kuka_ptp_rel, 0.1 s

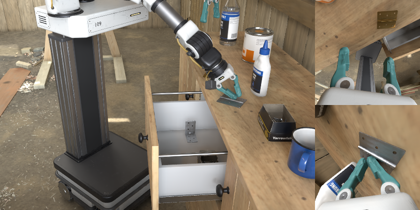R joints -7 78 2 48 37 21 36, 707 -43 262, 55 32 -77, -67 -39 -63, 0. L joints -5 25 0 100 0 55 5, 482 139 429, 0 0 -100, 0 -100 0, 72. Torso joints 709. Camera 1126 -902 726, -57 67 -48, 76 65 0

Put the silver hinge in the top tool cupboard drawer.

R: PTP_REL {A1 0.17, A2 -0.21, A3 0.22, A4 0.44, A5 0.04, A6 -0.19, A7 -0.30}
R: GRIP(0.3)
L: PTP_REL {A1 -0.06, A2 0.08, A3 0.01, A4 -0.11, A5 -0.01, A6 0.04, A7 0.07}
